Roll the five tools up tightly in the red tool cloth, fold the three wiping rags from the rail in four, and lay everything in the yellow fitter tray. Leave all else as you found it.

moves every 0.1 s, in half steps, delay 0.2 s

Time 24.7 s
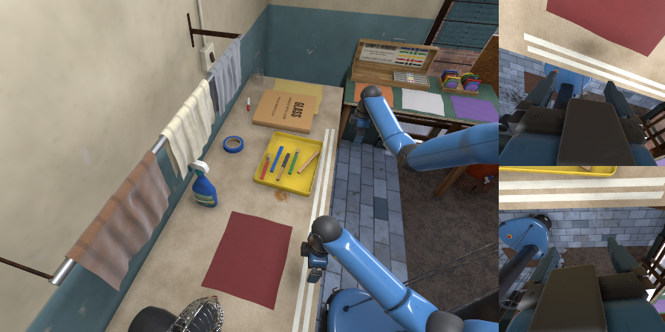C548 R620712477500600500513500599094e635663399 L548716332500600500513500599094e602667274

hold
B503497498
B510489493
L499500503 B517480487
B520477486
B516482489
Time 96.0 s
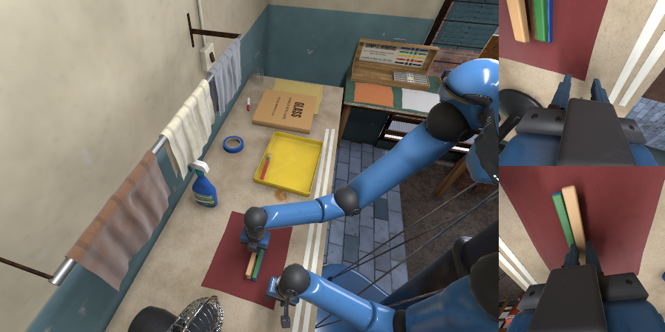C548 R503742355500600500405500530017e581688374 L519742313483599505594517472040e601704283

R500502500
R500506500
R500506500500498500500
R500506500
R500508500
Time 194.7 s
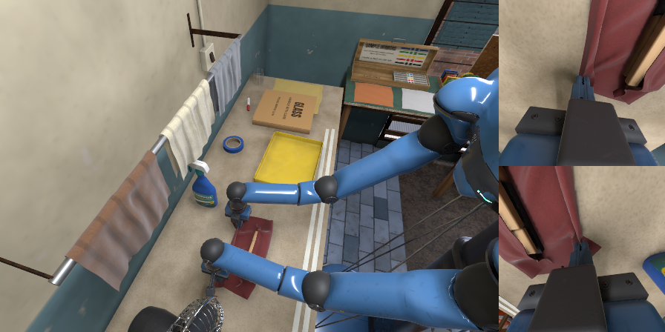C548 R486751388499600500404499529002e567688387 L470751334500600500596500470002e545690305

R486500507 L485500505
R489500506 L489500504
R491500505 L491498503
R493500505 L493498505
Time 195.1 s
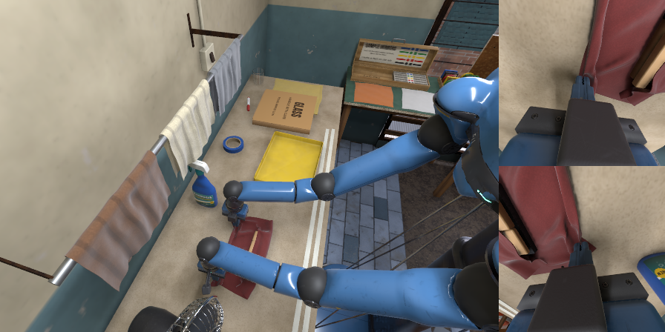C548 R483752390500600500404499529002e563684388 L467752335500600500596500470002e541686306

hold
hold
hold
hold
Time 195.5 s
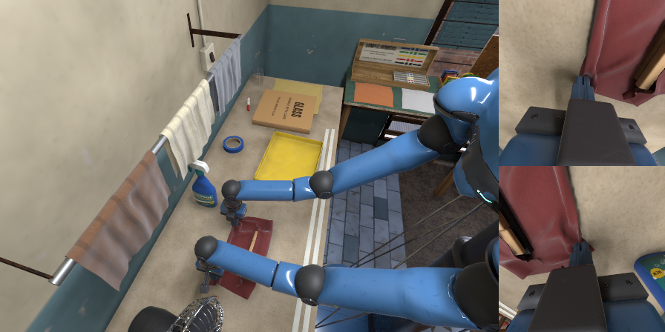C548 R482752390499600500404499529002e562683388 L466752335499600500596501470002e540685307

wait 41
L499500498
R498500501 L497500499
R494500502 L494500502
R492498503 L492500503
R492500503 L490500501
R491500503 L490500501
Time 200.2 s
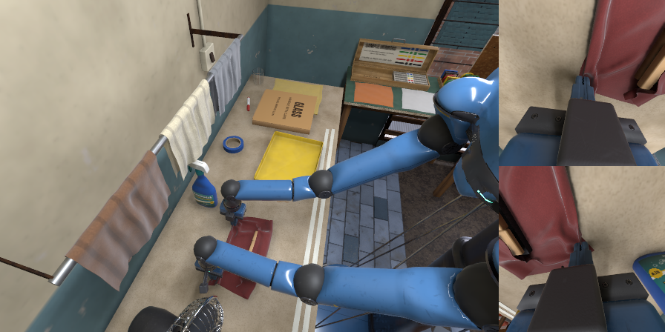C548 R481752391499600500404499529002e561681388 L465752336499600500596500470002e539683307

R492498503 L492498501
R494498502 L492498503
R494500502 L494498502
R496500501 L496498501
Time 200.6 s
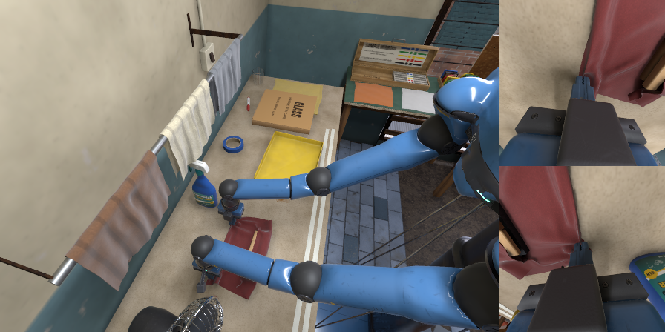C548 R480752391499600500404499529002e559679388 L463752336500600500596500470002e537680308

hold
hold
hold
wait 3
R500500500500500500506 L500500500500500500507
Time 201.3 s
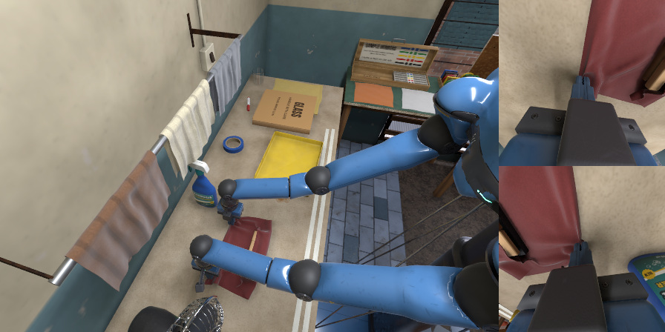C548 R479752391499600500404499529002e558678388 L462752336500600500596500470002e536680308

hold
R499498503
L500498500
R500498500500500500508 L500498500500500500506
hold
R500500500
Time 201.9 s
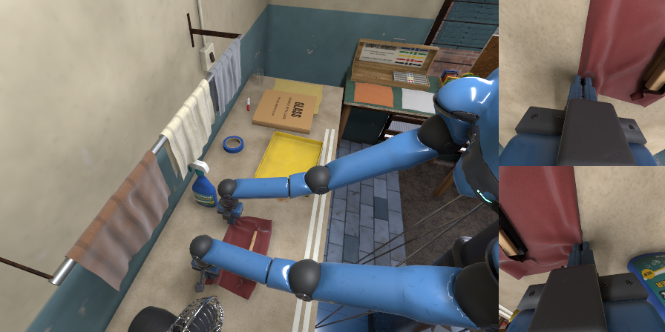C548 R479752391500600500404499529014e558677389 L462752336499600500596500470014e536679308

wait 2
R500498500
L498498501
R500494500 L498494501
R500488500 L500488500
R500480500 L500482500
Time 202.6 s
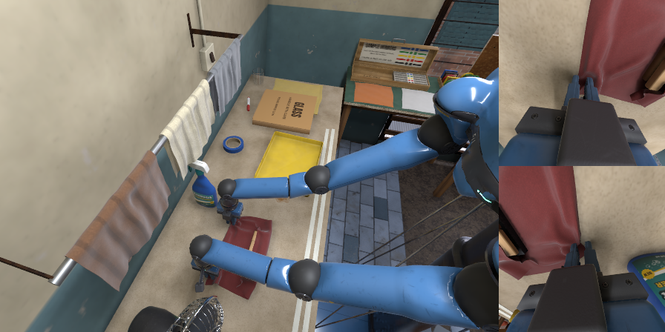C548 R479751391500600500404499529014e558677389 L462751336500600500596500470014e536679308

R502476499 L501476502
R500476500 L501476502
R502478499500500500504 L502478499499500498504
R506480498 L508480497
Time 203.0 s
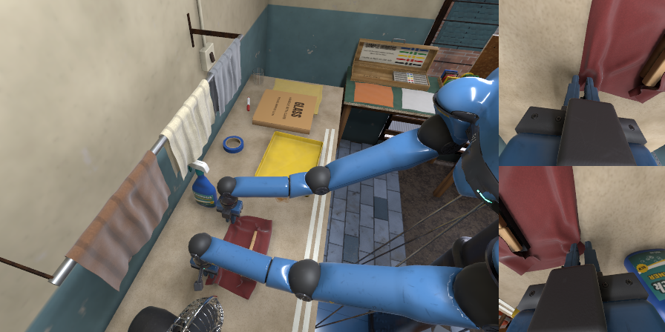C548 R479747391499600500404499529014e558678388 L461747337499600500596501470014e536680308

R515484495500500500508 L515482495500500500508
R525484493 L526486491
R535484492499500498504 L534486488500500500512
R539486491 L538486487
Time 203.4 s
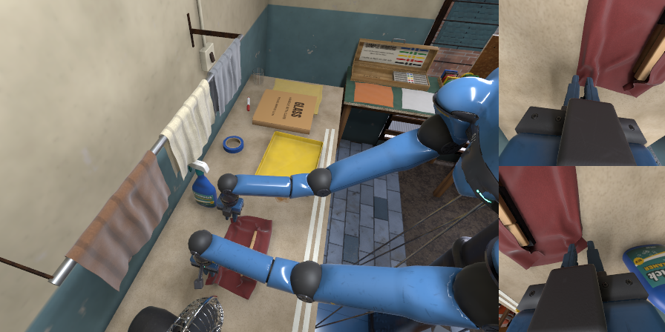C548 R481743391499600500404499529022e562683388 L464743336500600500596500470014e540684307

R537490491500500500504 L536488488500500500516
R529494492 L528492490
R520496495 L519496493
L509498497
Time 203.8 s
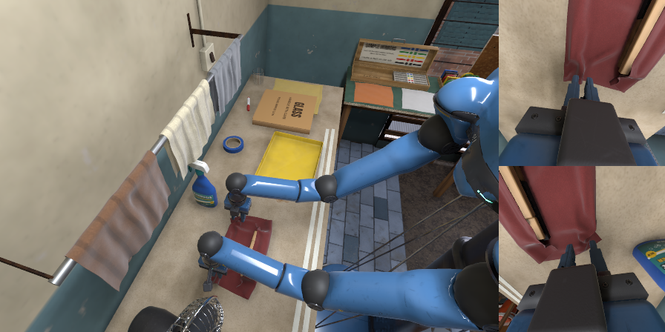C548 R489740389499600500404499529030e569691387 L472740333499600500596501470026e546692304

R502500499
hold
hold
hold
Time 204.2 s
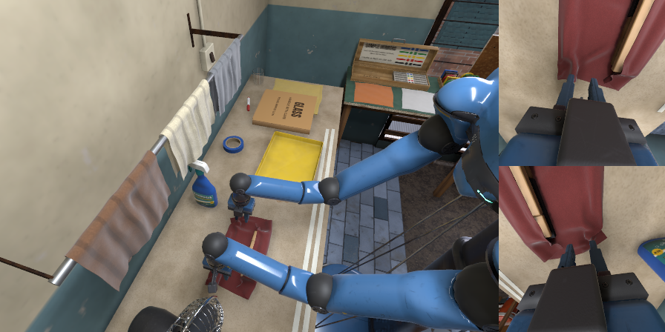C548 R491740389500600500404499529030e570691387 L473740332500600500596500470030e547693304

hold
R504498492500500500509
R507498485500500500518
R514500472
R518500462500500500526
